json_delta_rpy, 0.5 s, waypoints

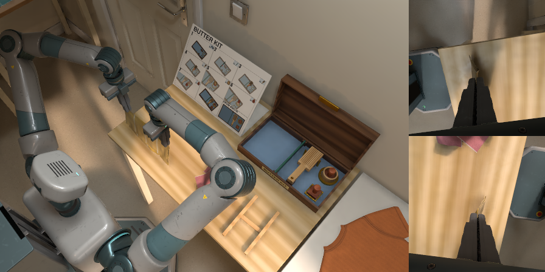R 440 20 147, 0 5 -100, -100 0 0, 1. L 439 249 147, 0 -5 -100, 100 0 0, 2. Base. Camera 98 -557 1259, 36 38 -85, 71 -71 -2

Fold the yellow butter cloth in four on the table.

{"right": {"position": {"x": 72.2, "y": 0.1, "z": -65.9}, "rotation": {"roll": 0.1, "pitch": 0.0, "yaw": 0.0}, "grip": 0.00}, "left": {"position": {"x": 72.3, "y": 0.6, "z": -65.9}, "grip": 0.04}, "base": {"forward": 0.1, "left": -0.1, "turn_left": 0.0}}
